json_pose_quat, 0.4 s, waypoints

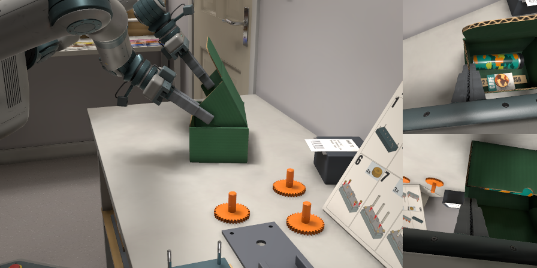R 608 141 119, 81 19 -56, -23 97 1, 2. L 562 326 153, 60 16 -78, 27 -96 1, 2. Base. Camera 888 -934 501, -25 90 -36, 96 27 1
{"right": {"position": [0.608, 0.141, 0.119], "rotation": [0.467, -0.100, 0.877, 0.056], "gripper": 0.002}, "left": {"position": [0.562, 0.326, 0.153], "rotation": [0.038, -0.935, -0.131, -0.326], "gripper": 0.002}, "base": [0.000, 0.000, 0.000]}

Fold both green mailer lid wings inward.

{"right": {"position": [0.608, 0.141, 0.117], "rotation": [0.465, -0.101, 0.878, 0.055], "gripper": 0.000}, "left": {"position": [0.562, 0.326, 0.152], "rotation": [0.038, -0.938, -0.131, -0.320], "gripper": 0.025}}
